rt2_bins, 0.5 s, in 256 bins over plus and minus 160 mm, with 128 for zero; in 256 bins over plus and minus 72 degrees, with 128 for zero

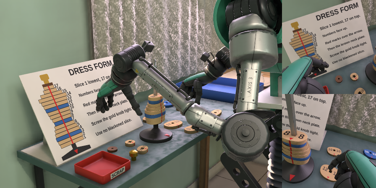R 351 -12 103, 5 39 -92, 99 -13 0, 38, tips 15 11 124, 15 83 126, 7 43 74, -10 42 64, -21 38 59. L 372 312 173, 1 -39 -92, -100 -1 0, 96, tips 15 12 123, 21 -106 124, 4 -106 125, -13 -107 122, -28 -104 102. Camera -295 1054 496, 60 -75 -27, -78 -62 -2

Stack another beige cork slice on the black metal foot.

0 116 118 80 128 128 122 155 128 128 128 128 128 128 128 128 128 128 127 129 128 128 128 128 128 128 128 128 128 0 128 128 128 128 128 128 128 128 128 128 128 128 128 128 128
